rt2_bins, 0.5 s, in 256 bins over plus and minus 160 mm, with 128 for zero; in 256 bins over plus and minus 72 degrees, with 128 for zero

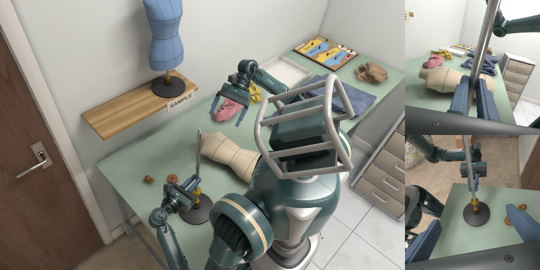R 392 -88 408, -20 74 -64, 94 33 8, 100. L 342 100 235, 16 -99 0, -99 -16 0, 13. Base. Camera -131 559 1201, 47 -48 -74, -68 -73 4

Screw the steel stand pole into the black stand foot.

0 128 128 128 128 128 128 23 128 128 122 128 128 128 255 128 128 128
